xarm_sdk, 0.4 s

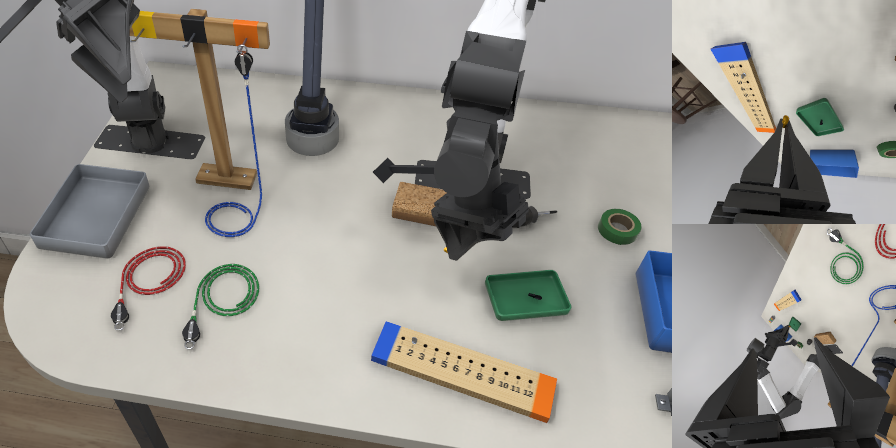R 348 -145 347, 26 73 -64, -51 -46 -73, 75. L 334 266 118, 28 23 -93, -84 54 -11, 5. Camera 895 204 767, -66 -12 -74, -17 99 0
right.set_servo_cartesian([347.8, -144.7, 347.3, -130.9, 14.2, -32.0])
right.set_gripper_position(850)
left.set_servo_cartesian([333.9, 265.7, 117.7, -173.0, 20.0, -120.2])
left.set_gripper_position(62)

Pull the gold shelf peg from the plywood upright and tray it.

right.set_servo_cartesian([347.8, -144.7, 347.2, -130.9, 14.2, -32.1])
left.set_servo_cartesian([322.2, 318.4, 79.1, -178.3, 31.5, -115.1])
left.set_gripper_position(0)
